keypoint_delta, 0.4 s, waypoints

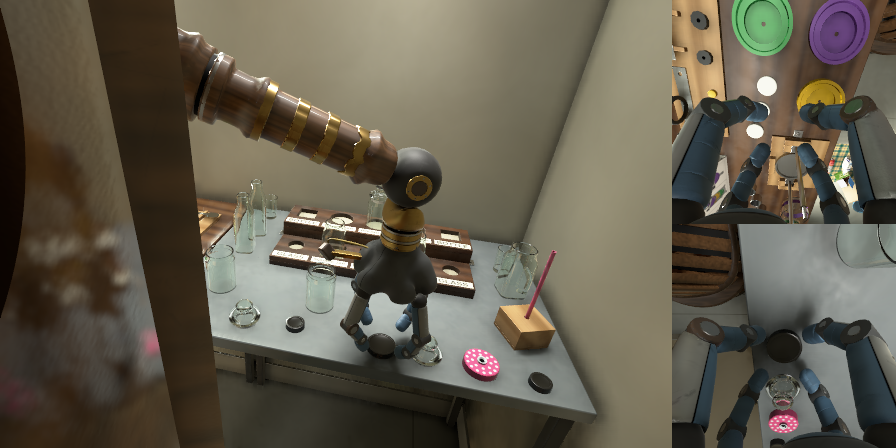R 116 454 475, 0 100 0, 82 0 57, 67, tips 0 -43 179, 43 0 179, 0 43 179, -43 0 179. L -497 326 710, 0 100 0, 65 0 -76, 59, tips 0 39 179, 40 0 179, 0 -39 179, -39 0 179. Base. Camera 493, 3 47 88, 100 -7 0

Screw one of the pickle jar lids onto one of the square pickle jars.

R499522500513500509489500492t500507500i491500500m500491500r510500500 Lt500500500i500500500m500500500r500500500 B500500500
